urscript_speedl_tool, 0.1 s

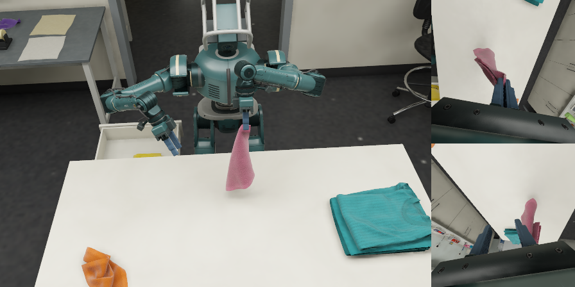R -191 1133 1095, 44 83 -35, 9 35 93, 50. L 68 1060 1132, 1 94 -33, 3 -33 -94, 3. Base. Camera 2281, -3 71 70, 100 4 0

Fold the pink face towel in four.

speedl(in_tool([0.000, 0.000, 0.000, 0.00, 0.00, 0.00]), a=5) # right
rq_move(140) # right
speedl(in_tool([0.000, 0.000, 0.000, 0.00, 0.00, 0.00]), a=5) # left
rq_move(254) # left
set_base([0.000, 0.000, 0.00])
